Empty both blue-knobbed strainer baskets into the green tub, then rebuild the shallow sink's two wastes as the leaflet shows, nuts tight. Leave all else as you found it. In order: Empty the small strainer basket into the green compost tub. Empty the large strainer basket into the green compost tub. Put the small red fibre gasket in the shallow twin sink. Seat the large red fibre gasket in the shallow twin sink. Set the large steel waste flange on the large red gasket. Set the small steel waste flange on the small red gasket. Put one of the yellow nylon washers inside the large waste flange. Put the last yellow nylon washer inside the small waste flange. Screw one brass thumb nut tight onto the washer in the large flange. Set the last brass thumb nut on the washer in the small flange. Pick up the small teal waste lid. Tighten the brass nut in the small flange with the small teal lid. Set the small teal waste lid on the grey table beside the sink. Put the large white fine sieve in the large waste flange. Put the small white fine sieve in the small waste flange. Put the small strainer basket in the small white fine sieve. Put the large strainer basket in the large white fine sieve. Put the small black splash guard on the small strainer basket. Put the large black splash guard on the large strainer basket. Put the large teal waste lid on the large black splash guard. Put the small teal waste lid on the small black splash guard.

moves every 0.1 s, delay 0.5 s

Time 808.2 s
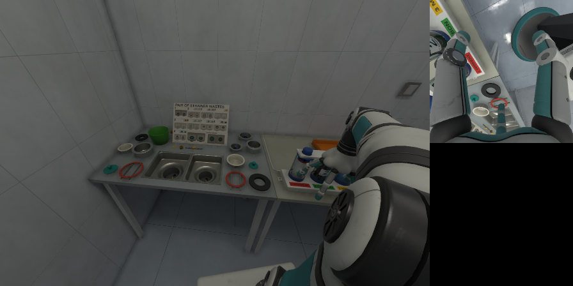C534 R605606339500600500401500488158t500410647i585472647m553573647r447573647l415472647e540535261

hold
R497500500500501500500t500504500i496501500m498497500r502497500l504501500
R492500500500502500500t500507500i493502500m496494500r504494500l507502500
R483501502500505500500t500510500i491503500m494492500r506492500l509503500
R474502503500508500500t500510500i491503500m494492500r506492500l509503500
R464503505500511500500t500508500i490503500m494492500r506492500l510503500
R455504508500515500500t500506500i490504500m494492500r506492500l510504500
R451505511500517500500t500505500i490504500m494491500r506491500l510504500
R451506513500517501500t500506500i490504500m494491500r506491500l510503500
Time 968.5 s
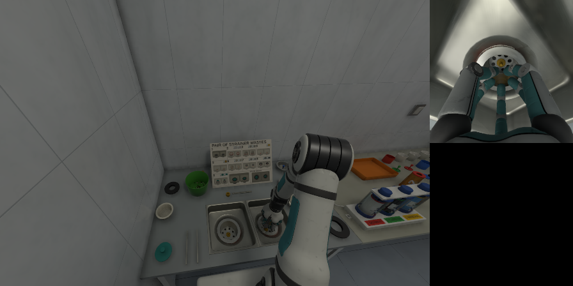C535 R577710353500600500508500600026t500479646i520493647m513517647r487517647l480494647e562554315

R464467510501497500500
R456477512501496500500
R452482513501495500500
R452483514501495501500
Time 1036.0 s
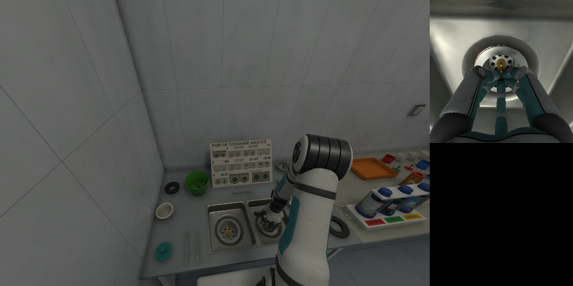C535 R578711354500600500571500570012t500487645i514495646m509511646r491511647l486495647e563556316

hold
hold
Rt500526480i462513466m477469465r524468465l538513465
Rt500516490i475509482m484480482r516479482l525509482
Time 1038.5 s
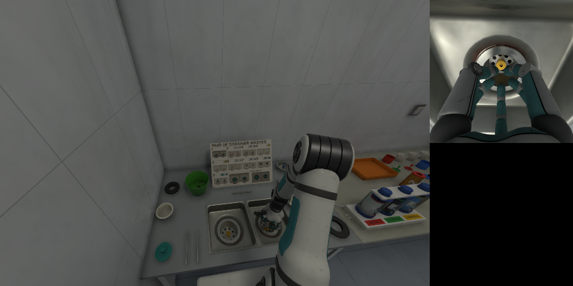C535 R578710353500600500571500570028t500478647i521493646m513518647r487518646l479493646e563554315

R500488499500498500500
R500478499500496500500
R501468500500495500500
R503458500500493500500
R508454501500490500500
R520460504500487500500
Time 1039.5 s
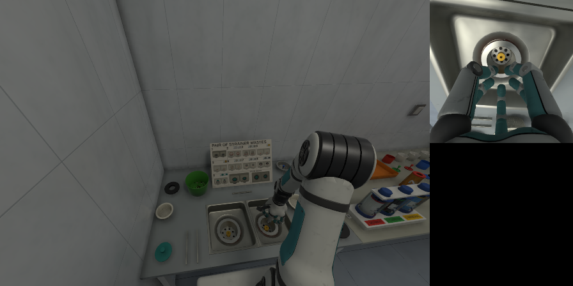C535 R579693354500600500564500577030t500477647i522493646m514519647r487519646l479493646e558546304

R551495513500483499500
R551494512500483499500
R550494512500483499500
R549494512500483499500
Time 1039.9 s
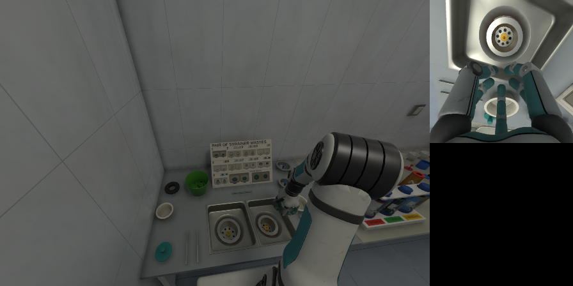C535 R594682358499600500544500590030t500477647i522493646m514519647r487519646l479493646e560543297

R549494512500483500500
R549495512500484500500
R546495512500485499500
R538496510500487499500
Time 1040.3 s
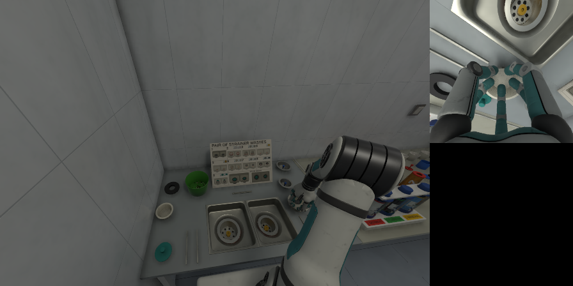C535 R616680364499600500519500598030t500477647i522493646m514519647r487519646l479493646e570549302

R529499507501490499500
R517503503501494499500
R507506501500497499500
R501504500
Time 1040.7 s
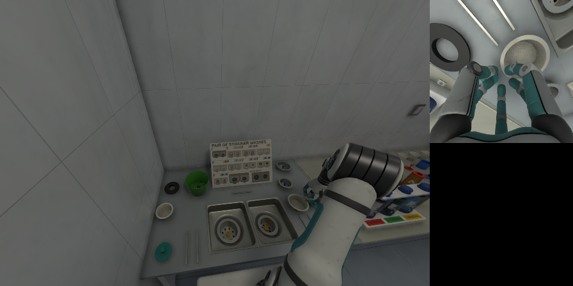C535 R638678369499600499494501600030t500477647i522493646m514519647r487519646l479493646e581557306

hold
R499499498
hold
hold
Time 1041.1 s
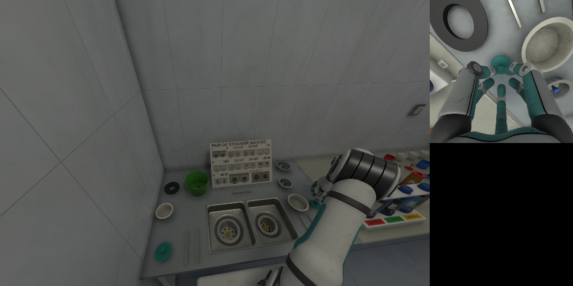C535 R649678372499600499481500598030t500477647i522493646m514519647r487519646l479493646e587564309

hold
hold
hold
R498498499
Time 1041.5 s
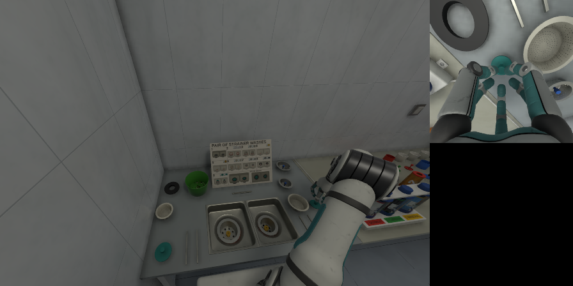C535 R649679372500600499480501598030t500477647i522493646m514519647r487519646l479493646e588564310

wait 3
R499502499
R499506500
R500511500
R500514500
R500513500
R499511500
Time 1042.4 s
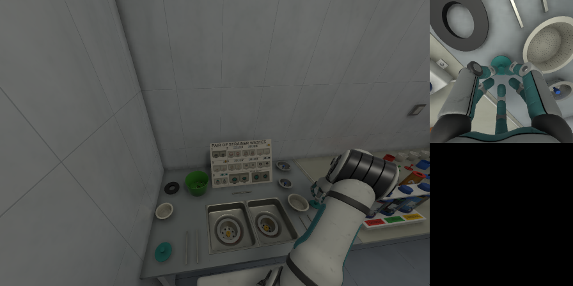C535 R649679372500600499480501598030t500477647i522493646m514519647r487519646l479493646e588564310

R499509499
R499507499
hold
R500500499
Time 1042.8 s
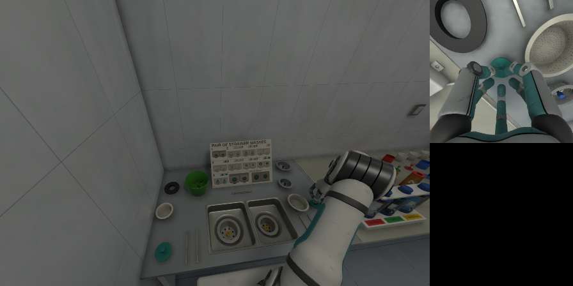C535 R649684373500600499480501598030t500477647i522493646m514519647r487519646l479493646e589567311

Rt500502500i499500500m499498500r501499500l501500500
Rt500505500i496501500m497495500r503496500l504501500
Rt500505500
Rt500505500i496502500m496495500r503496500l504501500
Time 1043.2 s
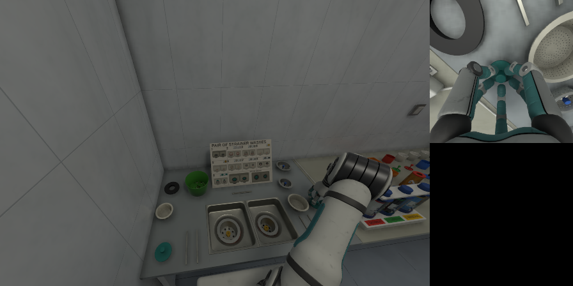C535 R649689373500600499480501598030t500477647i522493646m514519647r487519646l479493646e590569313

Rt500505500i496502500m496495500r503496500l505502500
Rt500505500i496502500m496495500r503496500
Rt500500499i495501500m499499499r500500499l505502500
Rt500504498i497501499m496495497r503496498l504501498
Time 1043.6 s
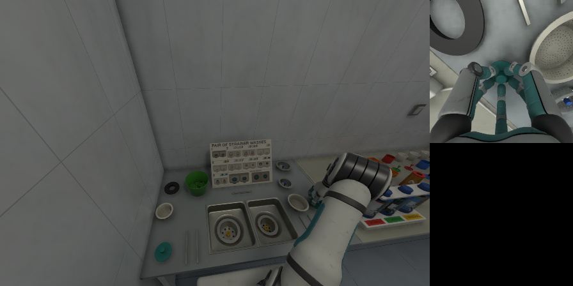C535 R649689373500600499480501598027t500479647i521493646m513517647r488518647l479493646e590569313

Rt500510495i490503494m491488492r507489493l511504493
Rt500515492i483505489m487483488r512484489l518506488
Rt500516491i481506488m486481486r513482487l520506487
R499496499i482506488
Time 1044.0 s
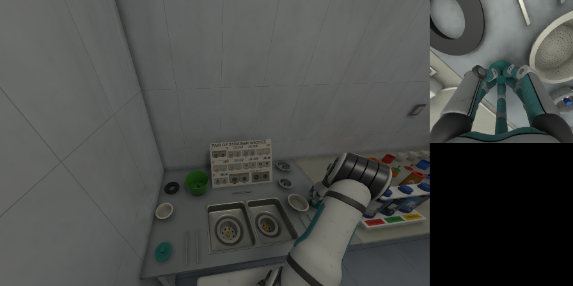C535 R649689373500600499480501598018t500483648i517495647m510514648r490514648l483495647e591569313

R499493499r512483488
R499488499l519506488
R499485499
R499487499
R499491499
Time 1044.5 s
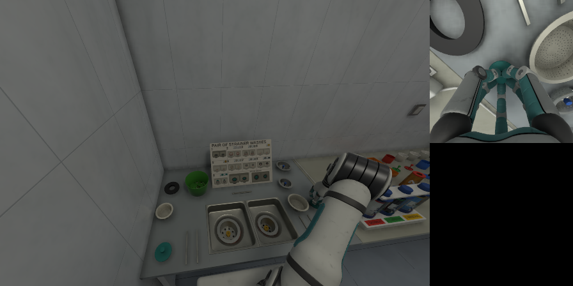C535 R649689373500600499480501598015t500485647i515495646m509513647r491513647l485495646e590569313

R499495499
hold
hold
R499494498501498500500
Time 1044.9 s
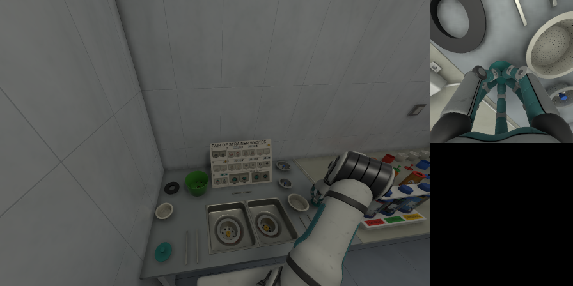C535 R649684373500600500480500598015t500485647i515496646m509512647r491513647l485495646e589567312

R498488498501496500500
R494482497500493500500
R489481496500489500500
R482485494500485500500
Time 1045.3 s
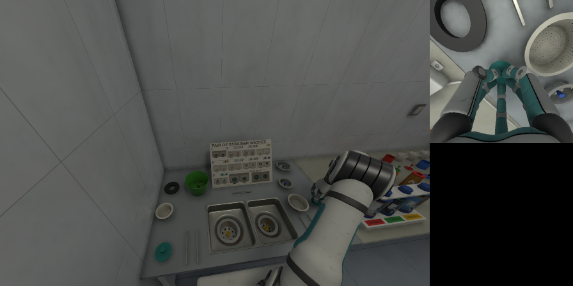C535 R649683373500600499480501598015t500485647i515496646m509512647r491513647l485495646e589566311

R476490493500483500500
R472495492500482500500
R471498491500482500500
R470499491499483501500
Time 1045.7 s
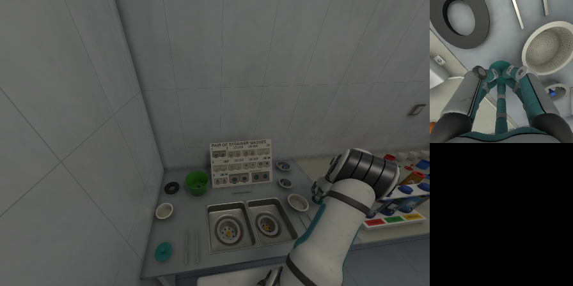C535 R648678372500600500472500596015t500485647i515496646m509512647r491513647l485495646e587564310

R470499491500482501500
R471499491500482500500
R471499491500482500500
R471499491500482500500
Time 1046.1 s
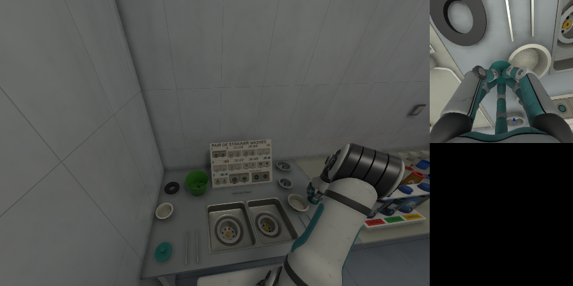C535 R637675370500600500448500585015t500485647i515496646m509512647r491513647l485495646e581557306

R471499491500482500500
R471499491500482501500
R471499491500482501500
R471499491500483500500
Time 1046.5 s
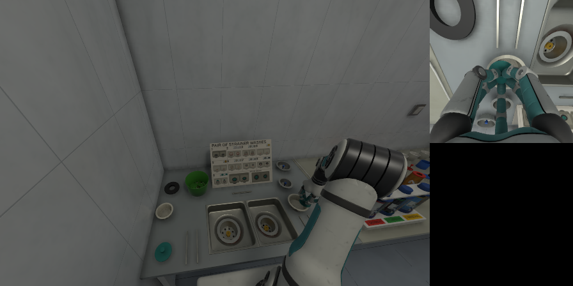C535 R624675366500600500427500568015t500485647i515496646m509512647r491513647l485495646e574551303

R471500491500483500500
R471500491500482501500
R471499492500482501500
R472499492500482500500
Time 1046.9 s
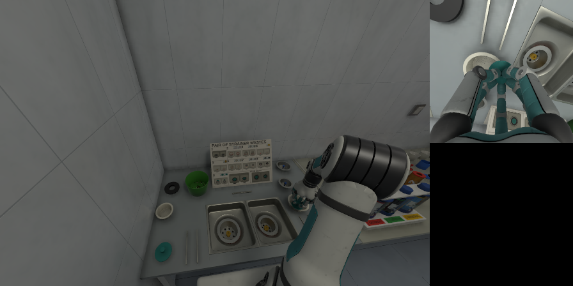C535 R612675363500600500411500545015t500485647i515496646m509512647r491513647l485495646e568547299

R472500491500482500500
R472502491500482500500
R473504492500482500500
R476510493500482501500
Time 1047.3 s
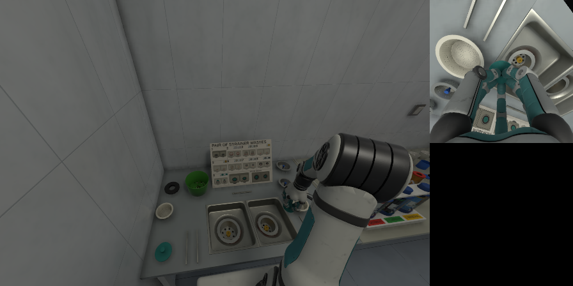C535 R599675359500600500402500519015t500485647i515496646m509512647r491513647l485495646e562543295

R479517493500482501500
R484528494500483501500
R489538496500484500500
R495546498500485500500
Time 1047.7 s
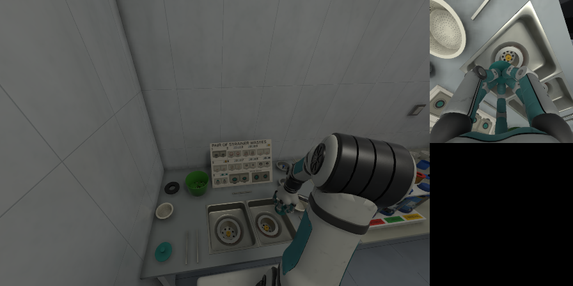C535 R586676356500600500400500491015t500485647i515496646m509512647r491513647l485495646e556541292

R499549500501486500500
R500544499501490500500
R500536499500494500500
R500528499501497500500
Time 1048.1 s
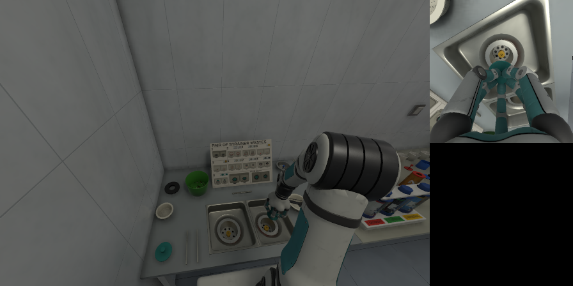C534 R578686353500600499406500465015t500485647i515496646m509512647r491513647l485495646e555541295

R501522499501499500500
R501515499
R500509499
R500504499
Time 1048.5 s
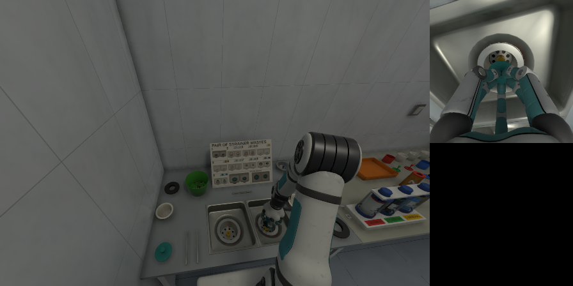C535 R577706353500600499414500448015t500485647i515496646m509512647r491513647l485495646e560551310

hold
R500499499
hold
hold
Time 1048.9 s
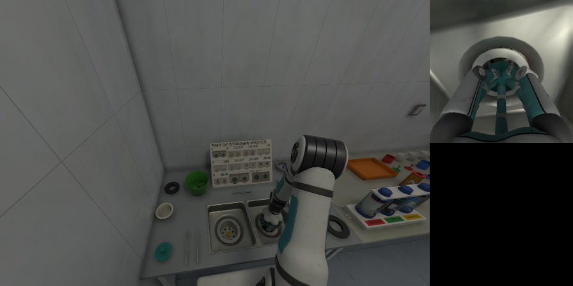C535 R577715353500600499415500447015t500485647i515496646m509512647r491513647l485495646e563557318

hold
hold
R501500500
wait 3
R500501499t500523485i472509479m480473475r518475478l529510478
R500503499500503500500t500532476i462513464m474464460r525466463l539513463
R500503499500517500500t500532475i461513462m473464458r525465461l540513461
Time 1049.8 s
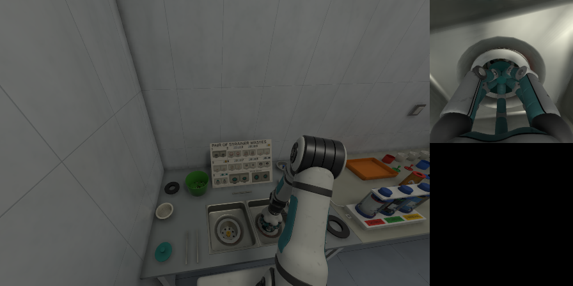C535 R577716353500600500415500447015t500485647i515496646m509512647r491513647l485495646e564558319

R500502499500533500500
R500502499500544500500i462513463l539512462
R500502499500550500500
R500502499500552500500
R500502499500552500500
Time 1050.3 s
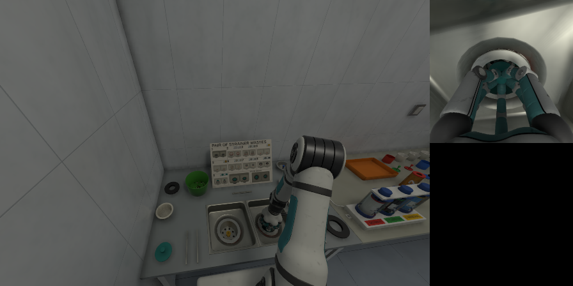C535 R577717353500600500414500448014t500485646i514496646m509512647r491513646l486496646e564559319

R500502499500552500500
R500502499500552500500
R500502499500552500500
R500502499500552500500
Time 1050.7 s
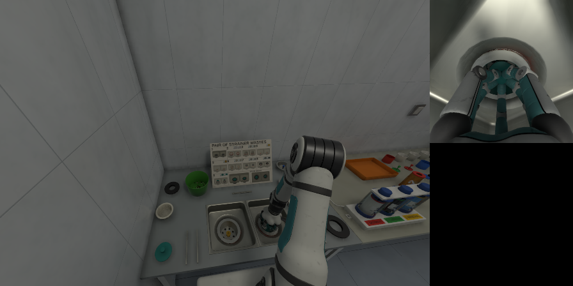C535 R577717353500600500400500507014t500486646i514496645m509512647r492513646l486496646e564559320

R500502499500552500500
R500502499500552500500
R500502499500552500500
R500502499500552500500
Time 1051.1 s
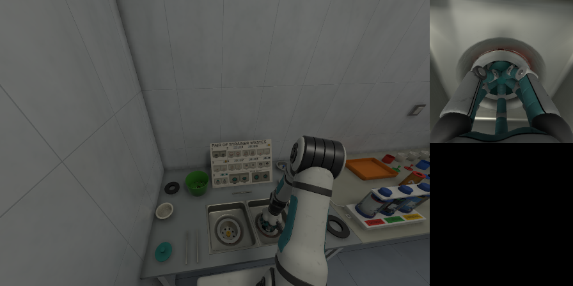C535 R577717353500600500434500575014t500486646i514496645m509512647r491513646l486496646e564559320

R500502499500552500500
R500502499500552500500
R500502499500552500500
R500502499500552501500
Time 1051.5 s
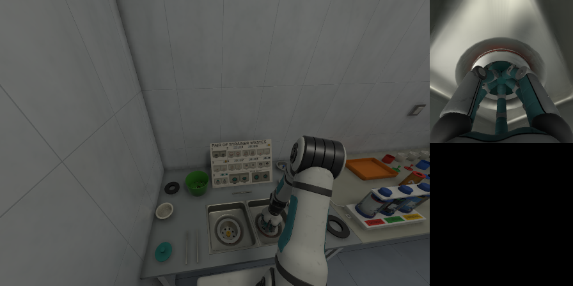C535 R577717353500600500507500600014t500486646i514496645m509512647r491513646l486496646e564559320

R500502499500551501500
R500502499500552500500
R500502499500552500500
R500502499500552500500
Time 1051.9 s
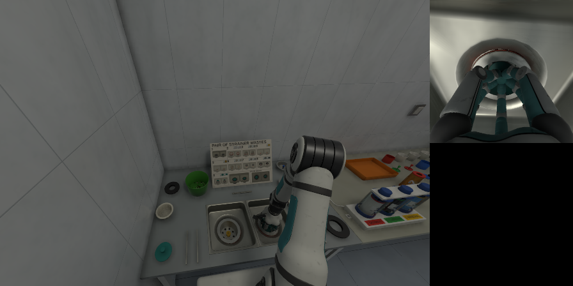C535 R577717353500600500575499566014t500486646i514496645m509512647r491513646l486496646e564559320

R500502499500552500500
R500502499500552500500
R500502499500552500500
R500502499500551500500
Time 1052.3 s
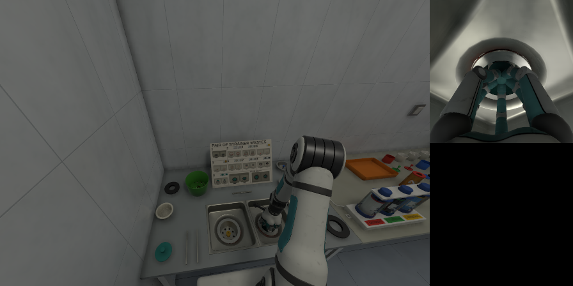C535 R577717353500600500600500494014t500486646i514496645m509512647r491513646l486496646e564559320

R500502499500547500500
R500502499501541500500
R500502499501525500500
hold
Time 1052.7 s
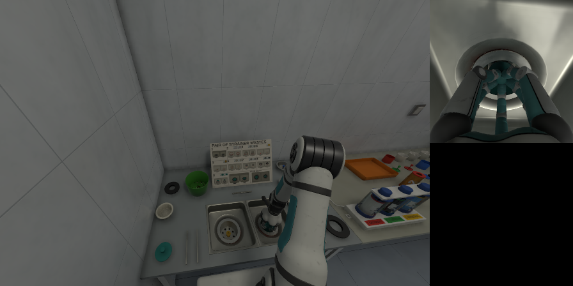C535 R577717353501600500567500425014t500486646i514496645m509512647r491513646l486496646e564559320

hold
hold
R500500499
R500498499500498500500
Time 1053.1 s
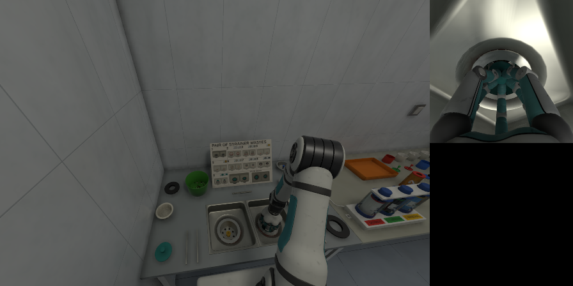C535 R577717353501600500503500400014t500486646i514496645m509512647r492513646l486496646e564559320

R500497499500483500500m473464457r524465461l539512463
R500498499500467500500
R500499499500457500500
R500499499500452501500
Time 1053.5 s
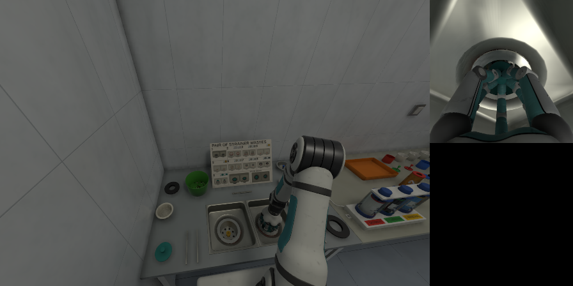C535 R577717353501600500495500400014t500486646i514496645m509512647r491513646l486496646e564559320

R500499499500450501500
R500499499500449500500
R500499499500449500500
R500500499500449500500
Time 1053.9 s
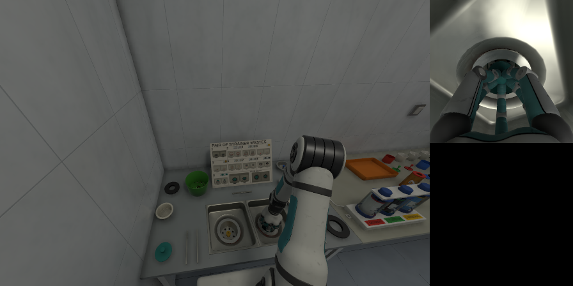C535 R577716353501600500529500404014t500486646i514496645m509512647r491513646l486496646e564558319

R501500499500449500500
R500499499500450500500
R500499500500450500500
R500499500500449500500
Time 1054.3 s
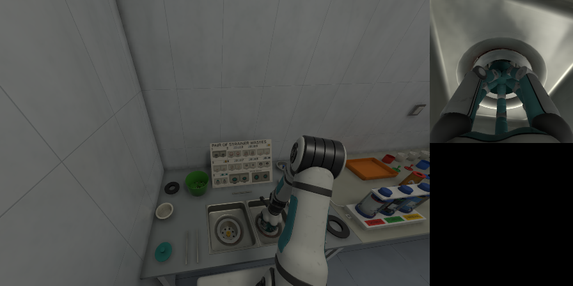C535 R577716353500600500587500451014t500486646i514496645m509512647r491513646l486496646e564558319

R500499499500449501500
R500499499500449501500
R501500499500450500500
R500500499500450500500
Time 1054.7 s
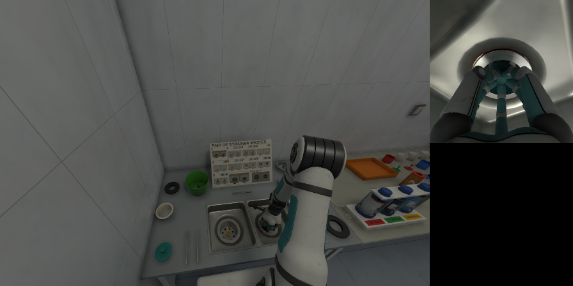C535 R577716353500600500597500526014t500486646i514496645m509512647r491513646l486496646e564558319

R500499499500449500500
R500499499500449500500
R500499499500449500500
R500499500500449500500
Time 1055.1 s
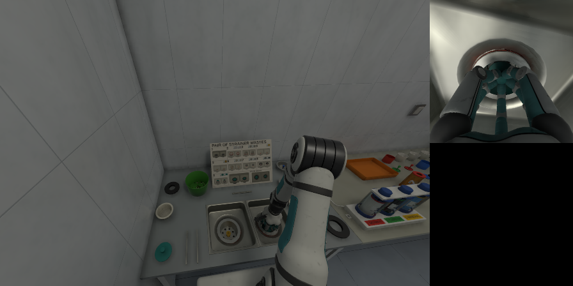C535 R577716353500600500551500586014t500486646i514496645m509512647r491513646l486496646e564558319

R500499500500450500500
R500500499500450500500t499531476r525465460
R500500499500449500500
R500499499500449500500
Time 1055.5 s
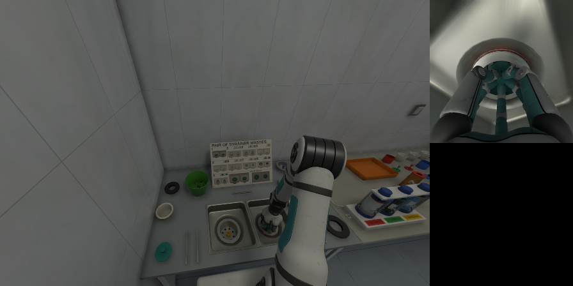C535 R577716353500600500476500597014t500486646i514496645m509512647r491513646l486496646e564559319

R500499499500450500500
R500499499500450500500
R500499499500449500500
R500499499500450500500
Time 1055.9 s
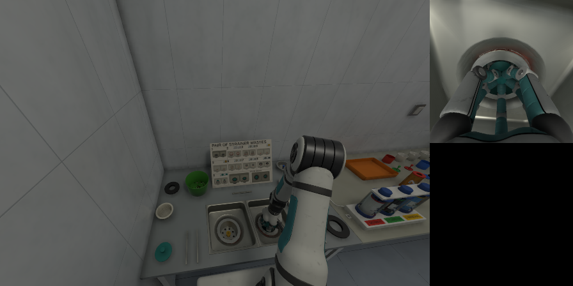C535 R577716353500600499415500553014t500486646i514496645m509512647r491513646l486496646e564559319

R500499499500454500500
R501500499500460501500
R501502499500476501500
R500504499501495500500
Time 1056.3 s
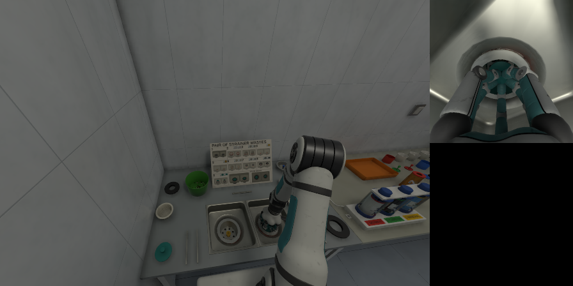C535 R577716353500600499402500478014t500486646i514496645m509512647r491513646l486496646e564559319

R500503500501517500500
R500503500500536500500
R500502500500547500500
R500502500500551500500
